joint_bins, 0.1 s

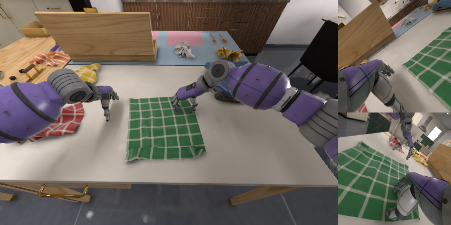R joints 95 35 -72 80 94 -60 -44, 560 -68 815, 0 0 -100, 18 98 0, 47, tips 15 16 124, 21 78 125, 4 77 126, -12 78 121. L joints 77 57 -55 110 42 -69 48, 555 242 837, 0 0 -100, -100 1 0, 96, tips 15 12 123, 21 -106 124, 3 -106 126, -13 -107 122. Torso joints 374. Base. Head 0 50. Camera 180 0 1249, 64 0 -77, 0 -100 0

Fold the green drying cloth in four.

128 128 128 128 128 128 128 128 128 128 128 128 128 128 128 128 128 128 128 128 128 130 129 132 129 127 128 255 128 128 128 128 128 128 128 128 128 128 128 128 128 128 128 128 128 128
